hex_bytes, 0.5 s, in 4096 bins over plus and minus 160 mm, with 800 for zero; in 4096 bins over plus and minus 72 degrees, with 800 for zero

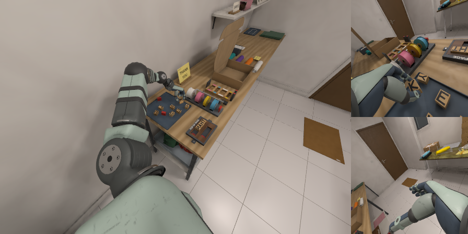R 456 236 16, 9 33 94, 95 24 -18, 81, tips 13 -10 103, 18 89 104, 3 90 105, -11 90 102. L 36 554 590, 18 92 -34, -87 -1 -49, 14, tips 12 -21 104, 12 -58 105, 6 -36 54, -8 -34 50. Base. Head 49 51. Camera 621, 0 78 62, 100 0 0

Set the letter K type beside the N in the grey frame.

7FF8027FC800800800000800800800800800800800800800800800800C4B8879C56E97FAAC4FFF8008008008008008008007F97F38007F97EE800800800800800
